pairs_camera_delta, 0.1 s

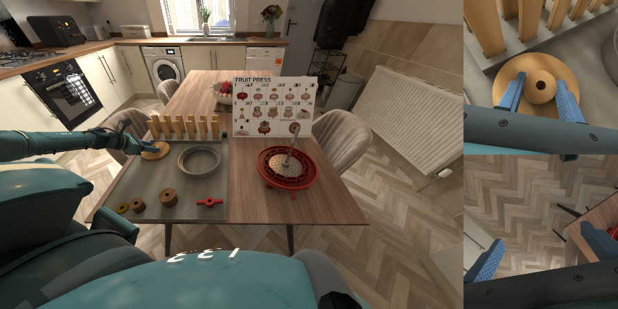R 447 97 135, 0 73 68, -90 -30 32, 110. L -360 -34 717, 54 10 83, 70 48 -52, 43. Base. Head 26 43. Camera 505, 0 -73 -68

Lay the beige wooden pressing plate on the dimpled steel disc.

L: position x=+3 y=-11 z=-12 grip=-10 | base forward=+0 left=+0 turn_left=+0.0 | head pan=-0.1 tilt=-0.1
